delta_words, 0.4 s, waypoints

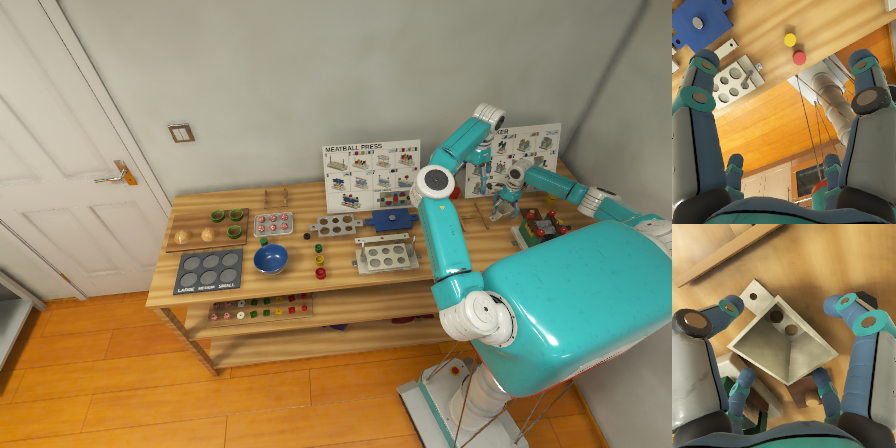R 680 1160 1059, 2 100 -1, 91 -1 42, 90, tips 0 -52 123, 51 0 123, 0 51 123, -52 0 123. L 398 794 868, 0 100 0, 94 0 35, 126, tips 0 73 123, 73 0 123, 0 -73 123, -73 0 123. Base. Camera 1211, -3 76 65, 100 4 0

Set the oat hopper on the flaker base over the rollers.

R up 1 tipaway 0 close 11t500506500i496500500m500495500r505500500 L right 0 tipaway 0 B500500501
